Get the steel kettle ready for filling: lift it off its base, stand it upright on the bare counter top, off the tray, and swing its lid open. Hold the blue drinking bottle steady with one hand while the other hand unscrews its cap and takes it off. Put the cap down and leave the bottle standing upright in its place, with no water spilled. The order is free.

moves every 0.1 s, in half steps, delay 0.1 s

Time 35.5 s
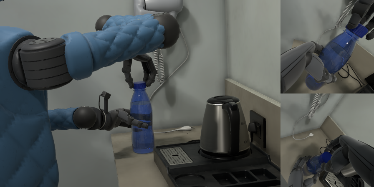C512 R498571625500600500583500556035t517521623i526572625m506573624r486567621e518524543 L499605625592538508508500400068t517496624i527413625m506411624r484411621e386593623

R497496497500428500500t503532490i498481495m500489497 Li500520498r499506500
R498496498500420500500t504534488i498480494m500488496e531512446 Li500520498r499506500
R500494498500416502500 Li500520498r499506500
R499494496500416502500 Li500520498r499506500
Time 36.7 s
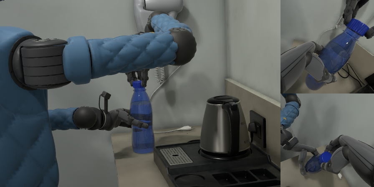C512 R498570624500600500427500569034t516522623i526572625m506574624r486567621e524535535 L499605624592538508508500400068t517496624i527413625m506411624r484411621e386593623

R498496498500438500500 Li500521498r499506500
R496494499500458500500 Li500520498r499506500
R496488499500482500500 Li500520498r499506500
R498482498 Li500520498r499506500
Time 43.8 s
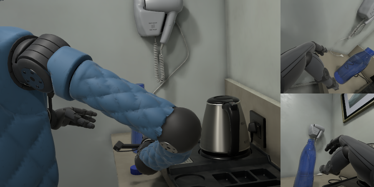C512 R509596590501516599553417513050t517514623i527580625m506580624r484580621e518575476 L457600619592537508508500400096t517513621i529394623m506393625r482393621e351595631

R524484478526544525500e478544519
R525484474527544527500
R526486470527544527500
R527488467526544525500
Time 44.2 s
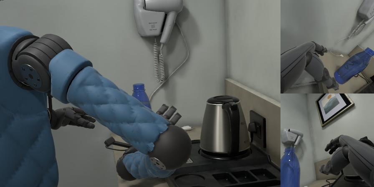C512 R516593584533501594567430477050t517514623i527580625m506580624r484580621e512585479 L457600619592537508508500400096t517513621i529394623m506393625r482393621e351595631

R529490463528544524500
R530492460528544526500
R533494458527542527500
R537492457527542527500e450546507
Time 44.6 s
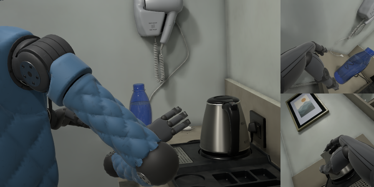C512 R525592574563493578566452442050t517514623i527580625m506580624r484580621e506593482 L457600619592537508508500400096t517513621i529394623m506393625r482393621e351595631

R544492451529540528500e434554498
R549494444529538528500e432550497
R552494441527536527500e434544500
R554494441526532523500e435540504
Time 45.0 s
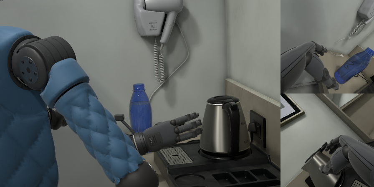C512 R537591561584495554552479417050t517514623i527580625m506580624r484580621e491604481 L457600619592537508508500400096t517513621i529394623m506393625r482393621e351595631

R551494445523526519500e440532505
R544494449520522516500e451524509 L498496498
R530496462515516511500e474514510
R518496478508510506500
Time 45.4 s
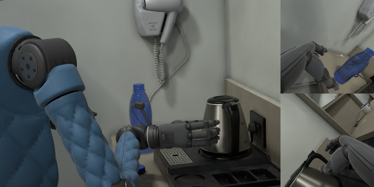C512 R547591550592500539539498408050t517514623i527580625m506580624r484580621e481609482 L456599619592537508508500400096t517513621i529394623m506393625r482393621e351595631

R508494490
hold
R498496500502500500500
hold
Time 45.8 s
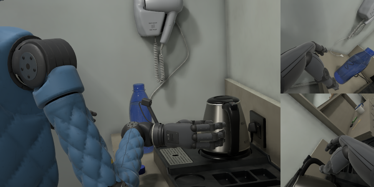C512 R548591548593500537537500407050t517514623i527580625m506580624r484580621e481609482 L456599619592537508508500400096t517513621i529394623m506393625r482393621e351595631

hold
hold
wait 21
R513496505t500504500i500496500m500496500r500496500
R527496510t500510500i499490500m500490500r500495500
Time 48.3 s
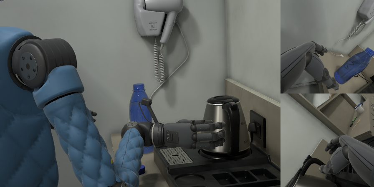C512 R550591549593500537537500407049t517514623i526579625m506580624r485579621e482609483 L456599619592537508508500400096t517513621i529394623m506393625r482393621e351595631

R536496514t500505500i500498500m500499500r500495500
R538496514t501516498i499492499m500496499r501494500
R536496512t500501500i500497500m500496500r500496500
R529496512t500501500m500495500r500496500
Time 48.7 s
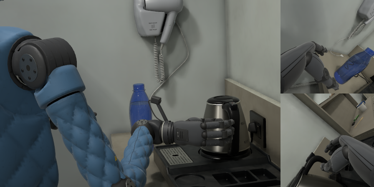C512 R558591552593500537537500407029t517527623i526571624m506573624r485572621e485608487 L456599619592537508508500400096t517513621i529394623m506393625r482393621e351595631

R521496510t500501500i500499500m500500501
R513498505t501515497i499492498m500498499
Rt500501500i500498500m500499500
Rt500495501i500502501
